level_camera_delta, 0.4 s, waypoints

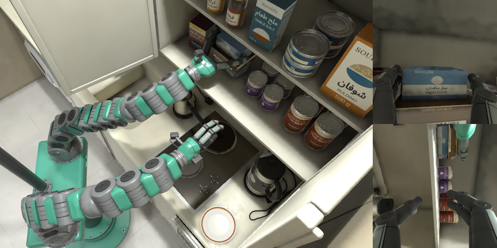R 107 837 446, 74 10 66, 8 -99 7, 48, tips 0 -34 145, 12 32 146, -12 32 146. L 160 726 720, 79 -28 54, 57 0 -82, 126, tips 0 75 145, 12 -74 147, -12 -74 147. Camera 1437, 1 87 49, 100 -1 0

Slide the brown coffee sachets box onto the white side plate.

R500500500500500500501t500500499i500500500 L500502500500500500496t500495500i500505500m500505500
